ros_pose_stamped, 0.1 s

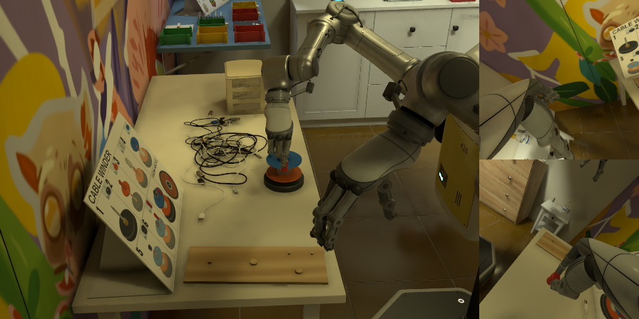R 535 -99 153, 0 1 -100, 8 100 1, 4, tips 16 36 134, 17 65 135, 7 49 68, -11 47 60. L 476 453 367, 1 0 -100, -91 -42 0, 104, tips 9 10 133, 25 -112 135, 6 -113 135, -11 -113 131. Base. Camera 636 1067 838, 1 -86 -50, -100 1 -3
right_pose: {position: {x: 0.5355, y: -0.0994, z: 0.1531}, orientation: {x: 0.041, y: 0.999, z: 0.005, w: 0.001}}
right_gripper: {position: 0.0042}
right_thumb: {thumb_x: 0.0162, thumb_y: 0.0364, thumb_z: 0.1341}
right_index: {index_x: 0.0168, index_y: 0.0647, index_z: 0.1352}
right_middle: {middle_x: 0.0073, middle_y: 0.0488, middle_z: 0.0678}
right_ring: {ring_x: -0.0111, ring_y: 0.0470, ring_z: 0.0603}
left_pose: {position: {x: 0.4763, y: 0.4527, z: 0.3674}, orientation: {x: 0.843, y: -0.538, z: 0.004, w: 0.000}}
left_gripper: {position: 0.1037}
left_thumb: {thumb_x: 0.0088, thumb_y: 0.0099, thumb_z: 0.1331}
left_index: {index_x: 0.0249, index_y: -0.1125, index_z: 0.1348}
left_middle: {middle_x: 0.0065, middle_y: -0.1126, middle_z: 0.1353}
left_ring: {ring_x: -0.0114, ring_y: -0.1133, ring_z: 0.1313}
base: {forward: 0.0000, left: 0.0000, turn_left: 0.000}

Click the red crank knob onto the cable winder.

right_pose: {position: {x: 0.5473, y: -0.1626, z: 0.1589}, orientation: {x: 0.077, y: 0.997, z: -0.002, w: 0.000}}
right_gripper: {position: 0.0000}
right_thumb: {thumb_x: 0.0202, thumb_y: 0.0744, thumb_z: 0.1161}
right_index: {index_x: 0.0248, index_y: 0.0288, index_z: 0.1162}
right_middle: {middle_x: 0.0072, middle_y: 0.0488, middle_z: 0.0676}
right_ring: {ring_x: -0.0111, ring_y: 0.0471, ring_z: 0.0603}
left_pose: {position: {x: 0.4764, y: 0.4524, z: 0.3673}, orientation: {x: 0.843, y: -0.537, z: 0.003, w: 0.000}}
base: {forward: 0.0000, left: -0.0001, turn_left: 0.000}
